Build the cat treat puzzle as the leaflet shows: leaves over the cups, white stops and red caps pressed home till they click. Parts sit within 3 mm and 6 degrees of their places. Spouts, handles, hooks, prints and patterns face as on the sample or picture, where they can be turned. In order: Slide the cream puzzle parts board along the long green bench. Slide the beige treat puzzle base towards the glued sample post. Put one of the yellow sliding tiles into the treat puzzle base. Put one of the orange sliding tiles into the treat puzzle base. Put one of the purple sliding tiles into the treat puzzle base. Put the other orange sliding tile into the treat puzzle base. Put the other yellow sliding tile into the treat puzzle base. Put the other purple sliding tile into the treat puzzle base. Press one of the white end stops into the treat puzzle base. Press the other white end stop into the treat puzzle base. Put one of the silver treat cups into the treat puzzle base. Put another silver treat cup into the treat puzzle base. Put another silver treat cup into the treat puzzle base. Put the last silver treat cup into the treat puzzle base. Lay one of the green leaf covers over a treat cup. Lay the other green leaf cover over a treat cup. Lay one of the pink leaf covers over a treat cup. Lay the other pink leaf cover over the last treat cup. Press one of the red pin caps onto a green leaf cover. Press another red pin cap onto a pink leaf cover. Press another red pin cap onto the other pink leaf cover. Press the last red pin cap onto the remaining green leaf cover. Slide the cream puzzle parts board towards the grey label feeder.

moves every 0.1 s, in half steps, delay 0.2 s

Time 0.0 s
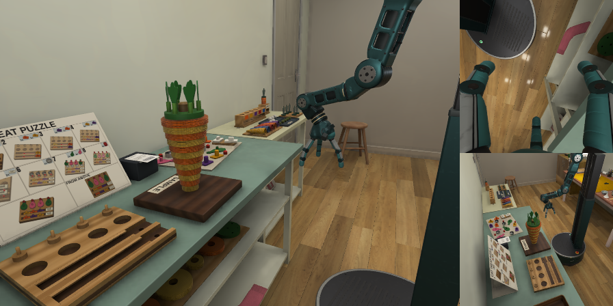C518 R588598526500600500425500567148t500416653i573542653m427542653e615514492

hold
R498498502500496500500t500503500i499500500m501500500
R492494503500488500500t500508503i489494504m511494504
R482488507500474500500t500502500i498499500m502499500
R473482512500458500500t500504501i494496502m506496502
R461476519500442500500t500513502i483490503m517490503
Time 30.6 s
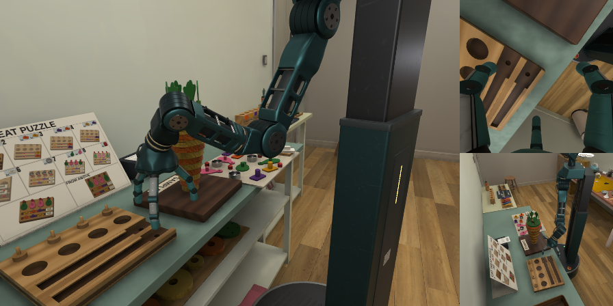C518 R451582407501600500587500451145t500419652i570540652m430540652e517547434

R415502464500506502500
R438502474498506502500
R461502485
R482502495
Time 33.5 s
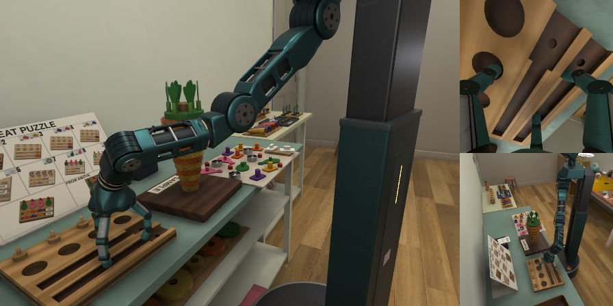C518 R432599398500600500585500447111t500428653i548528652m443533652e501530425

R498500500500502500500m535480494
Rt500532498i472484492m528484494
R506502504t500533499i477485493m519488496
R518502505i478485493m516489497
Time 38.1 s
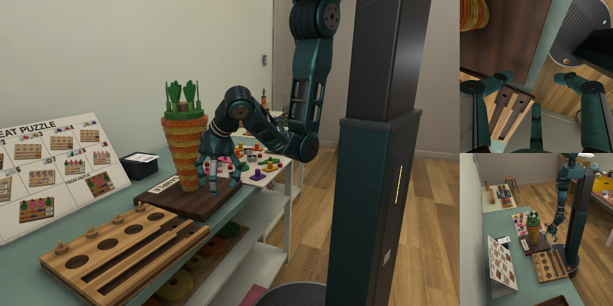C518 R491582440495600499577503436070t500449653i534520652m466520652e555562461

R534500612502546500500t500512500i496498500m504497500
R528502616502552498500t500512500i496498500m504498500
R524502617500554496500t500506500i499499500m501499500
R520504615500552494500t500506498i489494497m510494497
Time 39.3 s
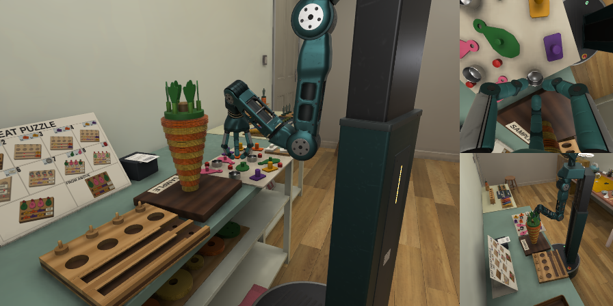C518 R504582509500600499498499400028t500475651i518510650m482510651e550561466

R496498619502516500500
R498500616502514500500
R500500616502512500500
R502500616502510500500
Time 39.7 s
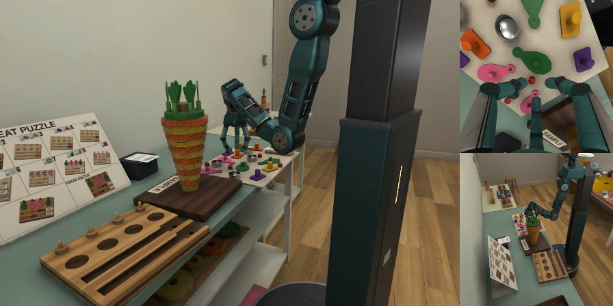C518 R503582533500600499485499401036t500474652i523513652m477513652e540558479

R504498618502508500500
R506498618502508500500
R510498616502508500500
R512498615502508500500
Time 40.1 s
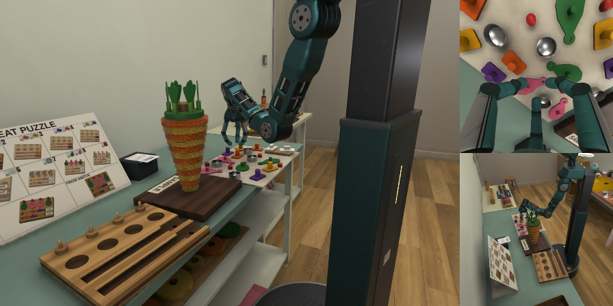C518 R505583557500600499478499402036t500474652i523513652m477513652e535552494

R516500615502508500500
R518504611502506502500
R517520597502506502500
R513536579
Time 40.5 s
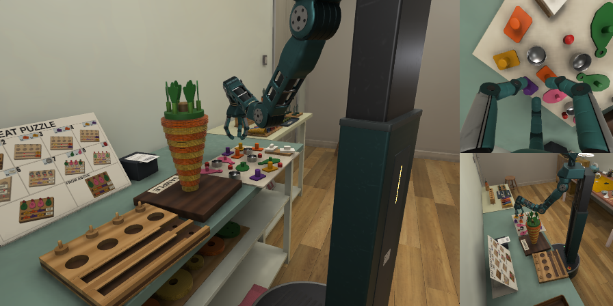C518 R508583581500600499472499404036t500474652i523513652m477513652e532542510

R507542546504502500500
R501534520
R498520504
hold
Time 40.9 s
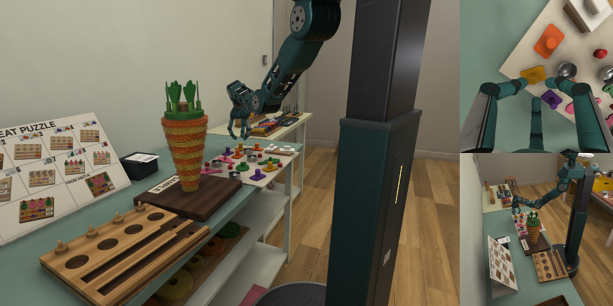C518 R511590595500600499470499405036t500474652i523513652m477513652e532536518

R498500498500500500500
hold
R498502500t500503500i498499500m502499500
R496512500t500505500i496498500m504498500
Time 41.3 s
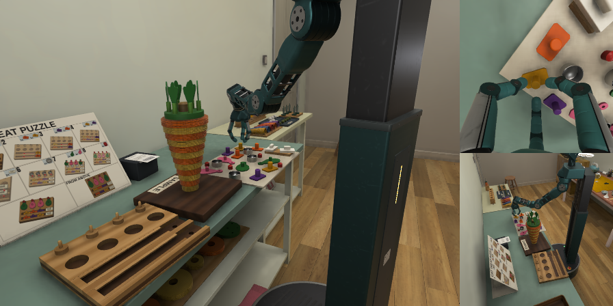C518 R511591595500600500470500405036t500474652i523513652m477513652e532536518

R496522500t500505500
R496528500t500505500i496498500m504498500
R498526502t500505500i496498500m504498500
R498518502t500505500i496498500m504498500
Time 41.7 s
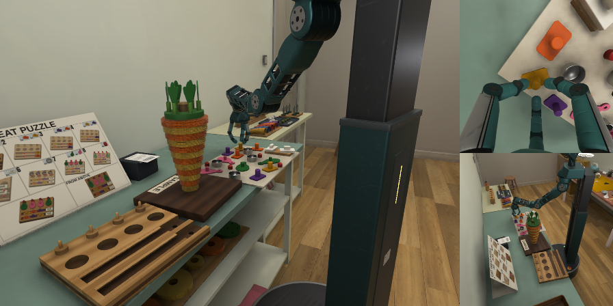C518 R510594595500600500470500405028t500479652i520511652m480511652e532536518

R500508500t500505500i496498500m504498500
R500502500t500505500i496498500m504498500
Rt500500499i500500501m504498500
Rt500499500m504498500
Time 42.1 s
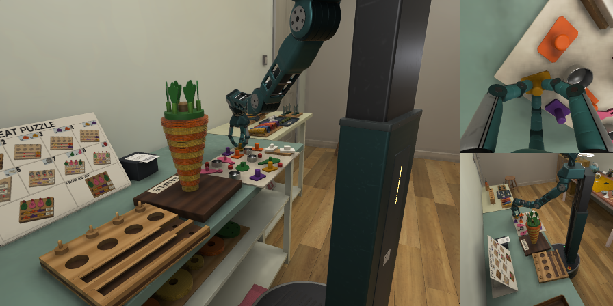C518 R510598595500600500470500405018t500484653i516509652m485509652e531535518

R500500500t500507497i491495496m507496496
R500488500t500513494i484491491m512493492
R500472498t500514494i483490490m513492491
R499446488
R498430472500498500500m513493493
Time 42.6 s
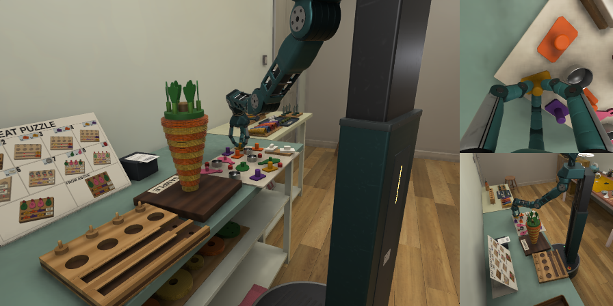C518 R510596595500600500470500405014t500486652i515509653m487507652e532536518

R496436442500494500500t500513494i483490490m514492492
R492458416500490500500t500515492i481488488m516491490
R491480396498488498500t500516492i479487487m518490489
R490494388498486498500t500517491i478487486m519489488
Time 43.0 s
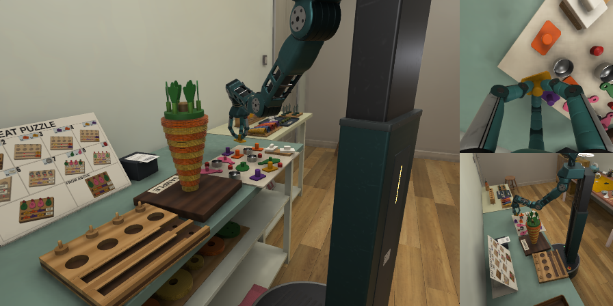C518 R509584587500600501472501404014t500486652i515509652m488507651e533543510

R490500386498486500500
R490502386498486500500i479487486
R488502387498486500500
R488502387498486500500
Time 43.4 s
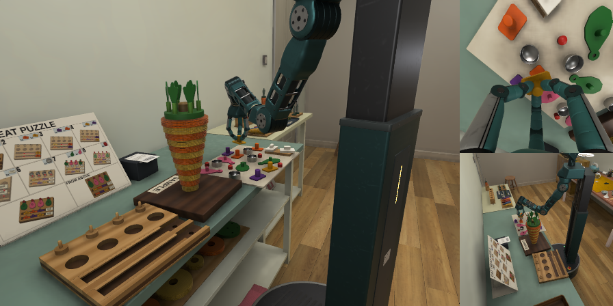C518 R507582564500600501482501402013t500486652i515509652m488507651e536553493

R488502385498486500500i479486486
R488502387498486498500
R488502387498484498500i479486486m518490489
R490500386498482500500i479486486
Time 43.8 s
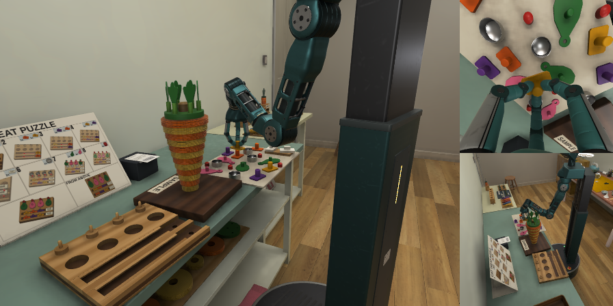C518 R505582541500600501492501400013t500486652i515508652m488507651e542559478

R490500386498480500500i479486486
R490502386498480500500i479486486
R490502388498476500500i479486486
R490502388498474500500i479486486
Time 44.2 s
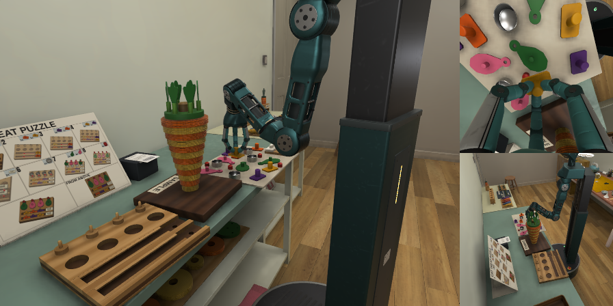C518 R503582517500600501505501400013t500486652i515508652m488507651e550561467

R490502386498472500500i479486486
R492502386498468500500i479486486
R492500386498464500500i479486486
R490500386498460500500i479486486
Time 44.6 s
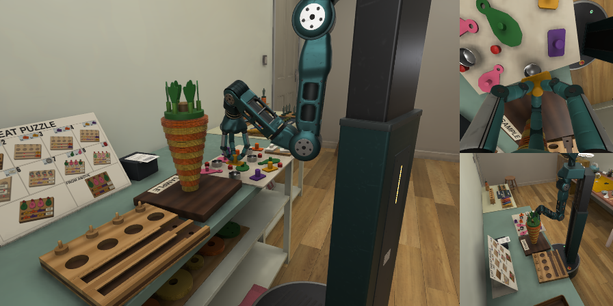C518 R501582494500600501523501403013t500486652i515508652m488507651e559562461

R488502387498458500500i479485486
R488502387498456500500i479485485
R484502387498452500500i479485485
R482500387498450500500i479485485
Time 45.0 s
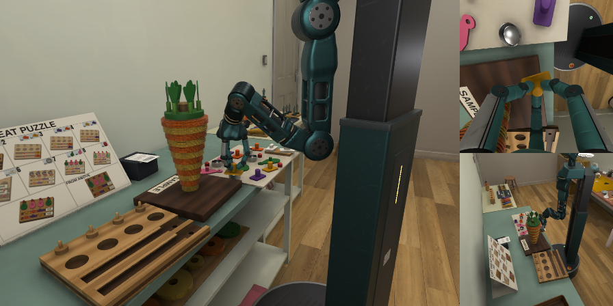C518 R499582471500600501550501413013t500486652i515508652m488507651e562561463

R476500387498450500500i479485486
R470500388498450498500t501517491i479485486
R459502391498448498500t501517491i479485485
R449502395498446500500t501517491i479485485m518490489
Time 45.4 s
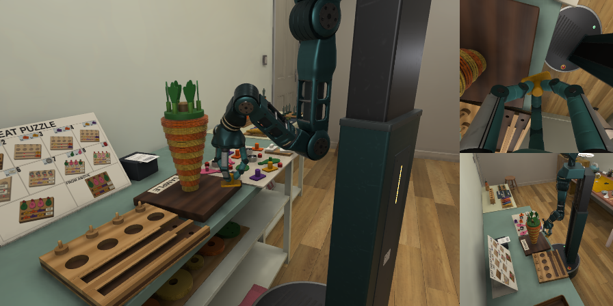C518 R496582448500600501576501436013t500486652i515508652m488507651e556562461

R434500408498446500500t501517491i479485485
R419500421498444500500t501517491i479485485m518490489
R404500442498444500500t501517491i479485485m518490489
R395502461498444502500t501517491i479485485m518490489
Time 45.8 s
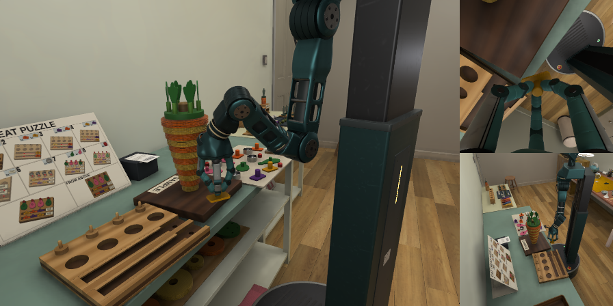C518 R485582427501600501595500469013t500486652i515508652m488507651e544560453

R404514478496452502500t501517491i479485485m518490489
R421526489496462502500t501517491i479485485m518490489
R452530495498476502500t501517491i479485485m518490489
R478528499t501517491i479485485m518490489
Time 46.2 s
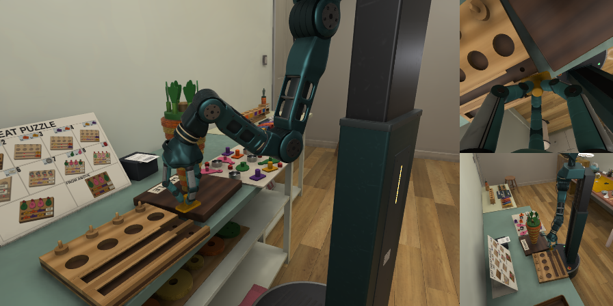C518 R466584420501600500600499505013t500486652i515508652m488507651e533557449

R492518501t501514493i482486488m515492492
R498508500t501512494i485488490m511494494
Rt501512494i485488490
Rt501512494i485488490m512494494
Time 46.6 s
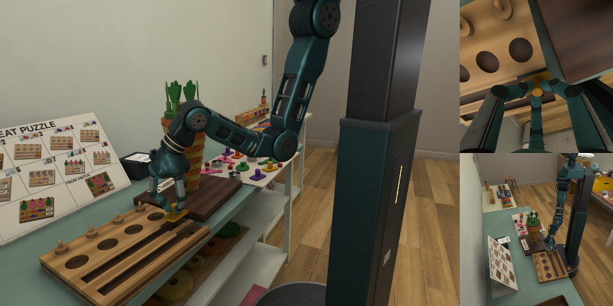C518 R461589420500600500599500512013t500486652i515508652m488507652e532557449

R498500500500500502500t501512494i485487490m512494494
R498506498505500508500t501512494i485487490
R500514496509502513500t501512494i485487490
R502520496511502515500t501512494i485487490m512494494
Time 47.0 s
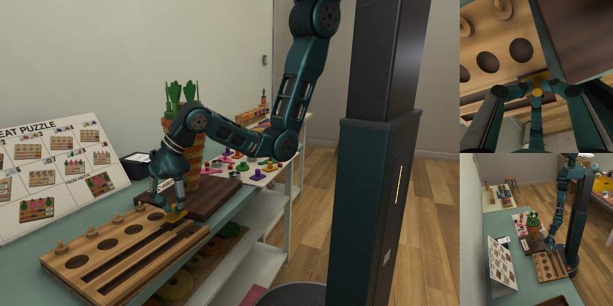C518 R460589419499600500599501512014t500486652i515508652m487507652e533557449

R504518496511502513500t501512494i485487490m512494494
R508514495507500508500t501512494i485487490m512494494
R510508495t501512494i485487490m512494494
R502506498496500494500t501512494i485487490
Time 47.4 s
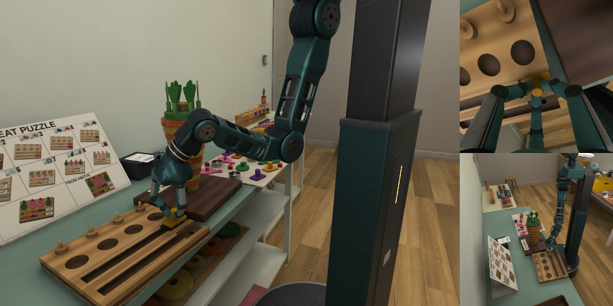C518 R461592419489599508599510511014t500486652i515508652m487507652e538559450

R496508502491500489500t501512494i485487490
R492510505489500485500t501513494i484486489m513493493
R490510501489500485500t501514493i483486488m514493492
R487506491493500490500t501514493i483486488
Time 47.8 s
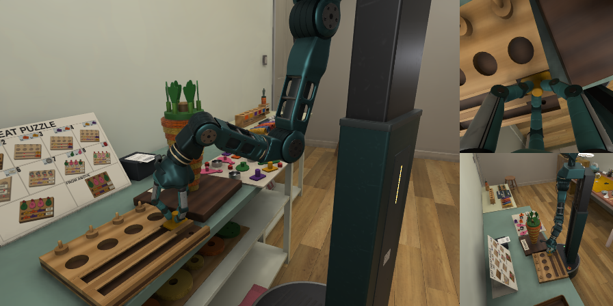C518 R461594419494600504599505511014t500486652i515508652m487507652e536558450

R483502479498500496500t501512494i485487490m511494494
R471500458t501512494i485487490m511494494
R460500443t501512494i485487490
R451500431t501512494i485487490
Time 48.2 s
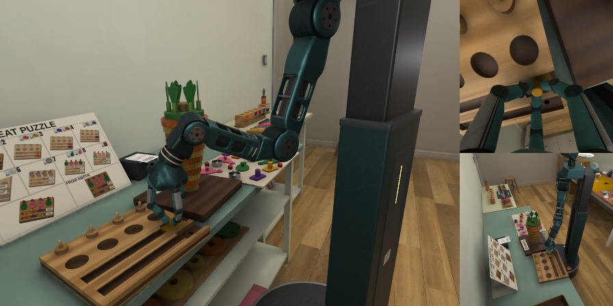C518 R458595416500600500599500511014t500486652i515508652m487507652e530556447

R447500427t501512494i485487490
R447500425t501512494i485487490
R447500425t501512494i485487490
R449500425t501512494i485487489
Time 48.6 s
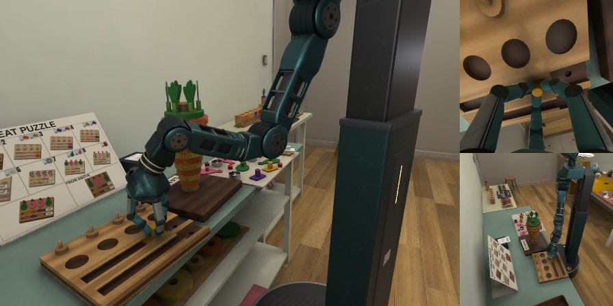C518 R448595401500600500599499511014t500486652i515508652m487507652e519548437

R449500427t501512494i485487489m511494494
R451500431t501514493i483485488m514493492
R456500437t501515492i481484487m516491491
R469500456t501517491i479483485m518490489
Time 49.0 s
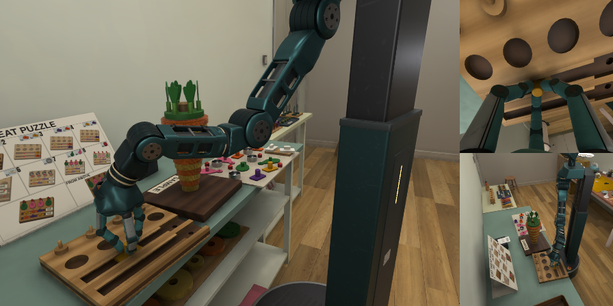C518 R437595386500600500599500511014t500486652i515508652m487507652e507535425

R482500473t501517491i479483485m518490489
R493502488t501517491i479483485m518491489
Rt501512494i485486489m511495494
Rt501512494i485487490
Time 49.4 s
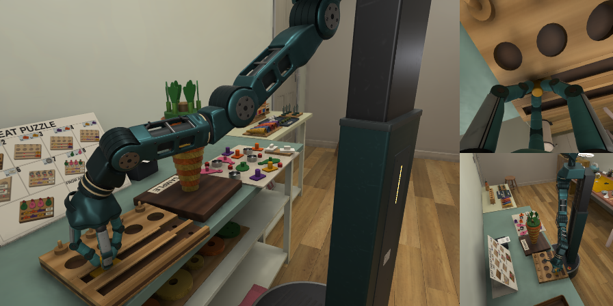C518 R431595377500600500599500511013t500486652i515508652m488507652e500523418

Rt501512494i485486489
Rt501512494i484486489
Rt501512494i484486489m511494494
Rt500506497i492493495m506497497
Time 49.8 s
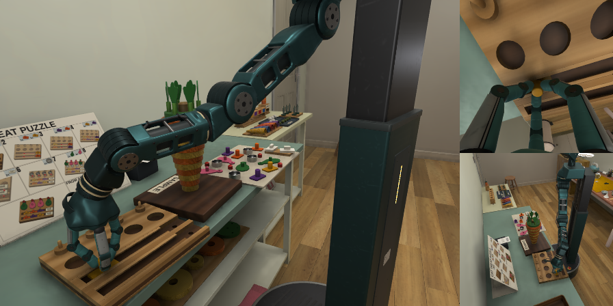C518 R431595377500600500599500511014t500486652i515508652m487507652e500523418

R500502502t500501500i499500500m501500500
Rt500499500i501500500m499500500
R500498502t500498500i501501500m499501500
R500490500t500498500i501501500m498501500
R500478500t500498500i502501500m498501500
